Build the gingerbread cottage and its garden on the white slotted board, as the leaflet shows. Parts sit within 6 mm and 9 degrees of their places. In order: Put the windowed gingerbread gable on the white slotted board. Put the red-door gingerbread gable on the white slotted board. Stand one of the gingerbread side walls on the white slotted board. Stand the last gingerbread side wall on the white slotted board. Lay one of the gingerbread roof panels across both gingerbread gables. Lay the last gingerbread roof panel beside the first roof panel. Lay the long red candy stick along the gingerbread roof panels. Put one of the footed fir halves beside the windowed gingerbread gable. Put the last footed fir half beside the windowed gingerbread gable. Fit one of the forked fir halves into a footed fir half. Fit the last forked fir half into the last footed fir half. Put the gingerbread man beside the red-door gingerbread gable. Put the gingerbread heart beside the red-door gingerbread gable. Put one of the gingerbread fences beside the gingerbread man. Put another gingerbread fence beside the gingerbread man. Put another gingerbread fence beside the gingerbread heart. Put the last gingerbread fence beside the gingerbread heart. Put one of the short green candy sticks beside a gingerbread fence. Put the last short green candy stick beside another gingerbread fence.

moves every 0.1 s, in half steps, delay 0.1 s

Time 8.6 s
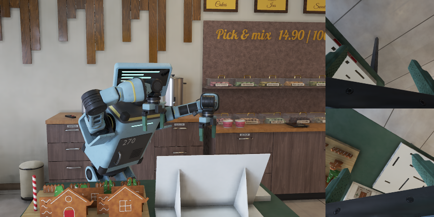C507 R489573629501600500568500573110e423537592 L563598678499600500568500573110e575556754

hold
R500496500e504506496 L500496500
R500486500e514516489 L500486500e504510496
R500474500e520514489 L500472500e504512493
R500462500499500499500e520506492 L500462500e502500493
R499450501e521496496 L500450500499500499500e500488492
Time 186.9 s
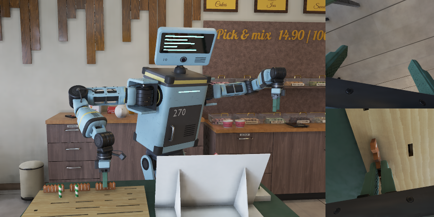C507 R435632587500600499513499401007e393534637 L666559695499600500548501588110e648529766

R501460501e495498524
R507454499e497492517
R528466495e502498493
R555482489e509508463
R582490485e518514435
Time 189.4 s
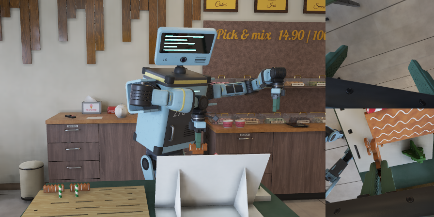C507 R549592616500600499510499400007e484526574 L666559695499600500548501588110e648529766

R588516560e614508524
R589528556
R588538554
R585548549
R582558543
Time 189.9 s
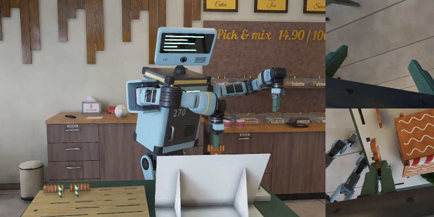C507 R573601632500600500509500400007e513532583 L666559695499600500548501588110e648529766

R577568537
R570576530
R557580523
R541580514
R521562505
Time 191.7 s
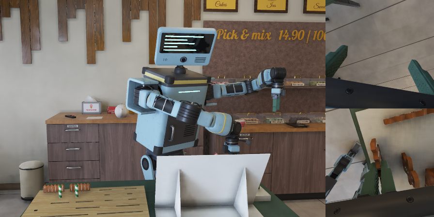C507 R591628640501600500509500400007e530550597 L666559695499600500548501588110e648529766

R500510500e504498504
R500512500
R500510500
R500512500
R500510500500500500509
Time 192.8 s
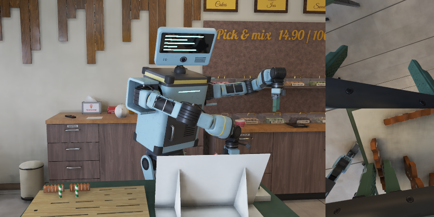C507 R591632640501600500509500400016e531551598 L666559695499600500548501588110e648529766

R500472500
R497446497
R492426491
R479414478
R461416465499500501513
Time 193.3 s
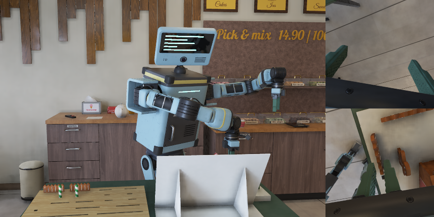C507 R589616638501600500509500400016e527542593 L666559695499600500548501588110e648529766

R450420454
R442430451
R435436446
R432442446
R426448446
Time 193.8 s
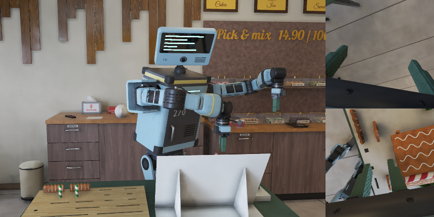C507 R573597624501600499509499400029e508530581 L666559695499600500548501588110e648529766

R422452447501498501500e406468468
R418458449e400472474
R415464448e397480479
R412468448e393486486
R409470451
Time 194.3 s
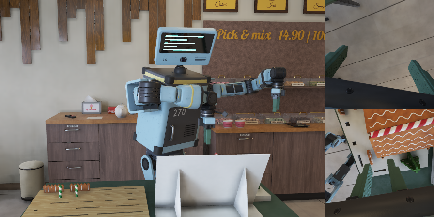C507 R550586609501600500510499401029e480524574 L666559695499600500548501588110e648529766

R408474453
R405482455
R405484458
R403488460
R402494461
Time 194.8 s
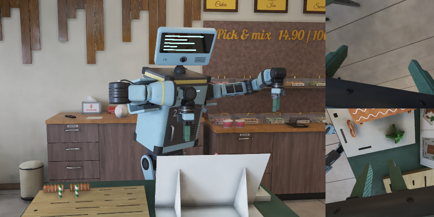C507 R524580597501600499510499401029e448526578 L666559695499600500548501588110e648529766

R400498462499498501500
R400500468
R399504469
R400510474
R399514475501500501500
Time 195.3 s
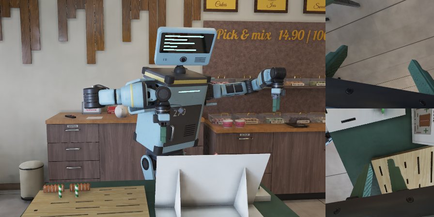C507 R496581587501600499511499401029e418533595 L666559695499600500548501588110e648529766

R397518476e419530583
R397520479e431532588
R400524485e441532589
R400526485e448524591
R400532488e458524590
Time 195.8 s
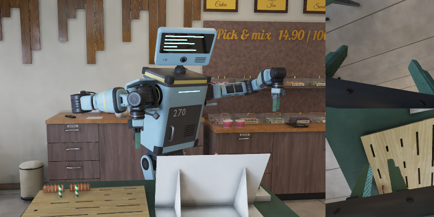C507 R467587582501600499511499401029e399541620 L666559695499600500548501588110e648529766

R403534491500498500500e467516584
R403538493e474512580
R404538495e478512579
R405546499e486512572
R405546499e490508565
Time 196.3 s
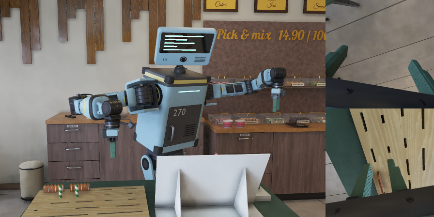C507 R440598580501600500512500401029e392545642 L666559695499600500548501588110e648529766

R408548502e493504556
R409554506e496506551
R411558508499498501500e498508544
R415558509e499508537
R425560511e501510527
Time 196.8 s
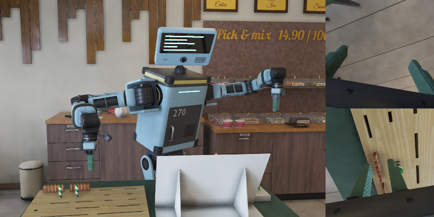C507 R415613581501600499513499401029e391547655 L666558695499600499548501588110e648529766

R439556511e502512517
R463544508
R484530504e500496497
R496514501e499490493
R500504500
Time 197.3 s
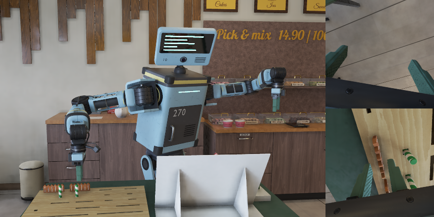C507 R406624583500600499513499401029e391548657 L666559695499600500548501588110e648529766

hold
R500500500
R500502500
R500510500
R499520499
R499532499
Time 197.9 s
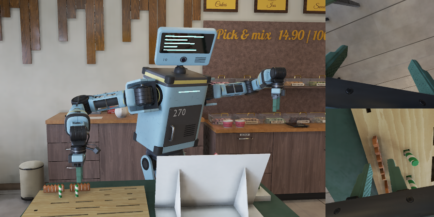C507 R406626583500600499513499401029e391548656 L666559695499600500548501588110e648529766

R500538500
R500530500e503514494
R500518500e503514497
hold
hold
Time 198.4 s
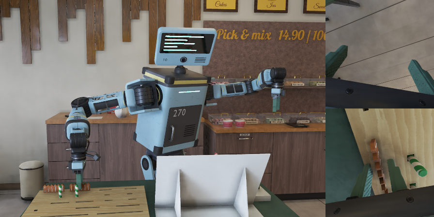C507 R406633583500600499513499401029e392550655 L666559695499600500548501588110e648529766

R500500500500502500479
hold
R500500500500500500500
hold
hold
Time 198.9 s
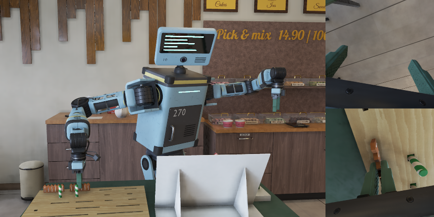C507 R406633583500600499512499401007e392550655 L666559695499600500548501588110e648529766

hold
R500490500
R500476500
R500462500
R506454497e497484506
R522454488500496500500e499492493
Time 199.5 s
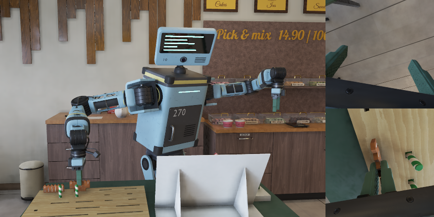C507 R406627583500600499512499401007e391547656 L666559695499600500548501588110e648529766

R542460474500492500500e501496472
R565464460500484500500e501494452
R582466455500476500500e504492438
R591470460500470500500e507492432
R594474465501464499500e512492428
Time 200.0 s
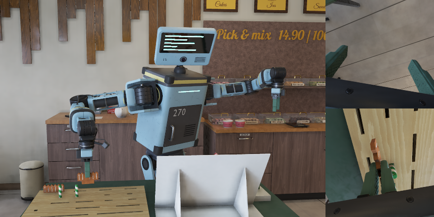C507 R422616574500600499527499404007e392546643 L666559695499600500548501588110e648529766

R597474471501464499500e514492428
R597480477500464500500e520490426
R601482484500464500500e523492428
R602486491500464500500
R605490500500464500500
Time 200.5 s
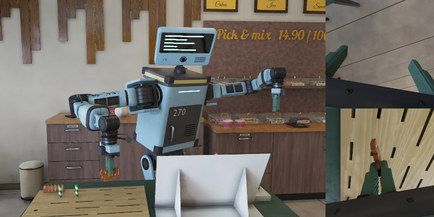C507 R449610568500600499558499419007e398543623 L666559695499600500548501588110e648529766

R603492507499464499500
R601496517500464497500
R600498524501464499500
R597502532500464500500
R595504542500464500500
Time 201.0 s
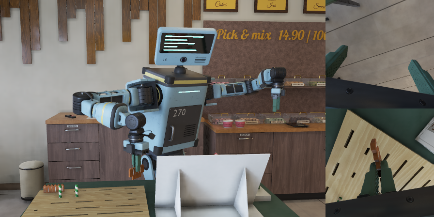C507 R478609572500600499583499444007e410538603 L666559695499600500548501588110e648529766

R589508547500466500500
R586512553501464499500
R582516563501464499500e571486441
R578518567499464499500e581486442
R572518570499464499500e586494448
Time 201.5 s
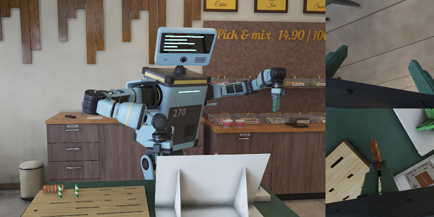C507 R502612587500600499597499475007e430534586 L666559695499600500548501588110e648529766

R566524575501464499500e590498453
R560526578501466499500
R553532579500470500500
R545534573500480500500
R534536562501488499500
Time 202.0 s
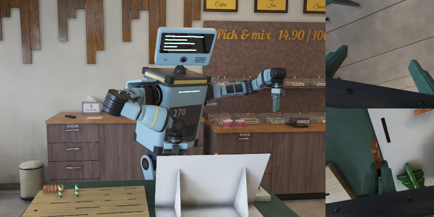C507 R519620608500600499600500506007e457537575 L666559695499600500548501588110e648529766

R519532537
R505526514
R500516503500500500500
hold
hold
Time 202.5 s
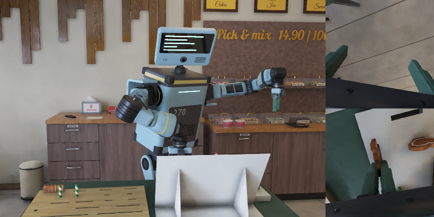C507 R522627615501600500600499509007e464542574 L666559695499600500548501588110e648529766

hold
R499500499
R499504499
R499508499
R500510500
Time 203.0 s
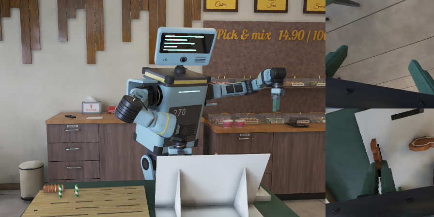C507 R522627615501600500600499509007e463542574 L666559695499600500548501588110e648529766

R500510500
R500512500
R500512500
R500510500
R500510500
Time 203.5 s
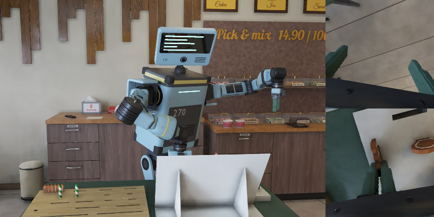C507 R522631615501600500600499509007e464544574 L666559695499600500548501588110e648529766

R500512500
R500512500
R500508500500500500509
hold
hold
